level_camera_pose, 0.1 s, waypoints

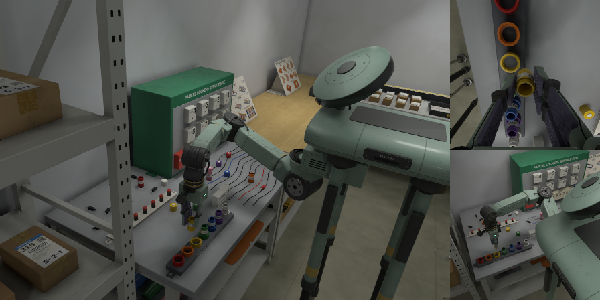R -56 752 985, -1 100 1, -88 -1 48, 25. Base. Camera 857, 3 43 90, 100 -8 0
R486688496499600501412499548025 B500500500

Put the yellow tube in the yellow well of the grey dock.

R491692490500600499412500548021
